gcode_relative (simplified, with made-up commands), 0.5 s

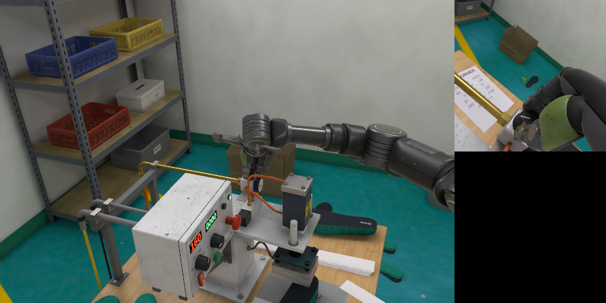R 347 -628 1027, 17 -12 -98, -61 -79 -1, 21, tips 16 32 113, 23 68 113, 5 71 114, -11 64 111, -28 66 99. Camera 725 299 1639, -29 -83 -48, -93 36 -6

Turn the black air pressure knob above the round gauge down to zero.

G91 G1 X-0.9 Y1.4 Z0.4 A-0.1 B0.2 C33.5 S6.2
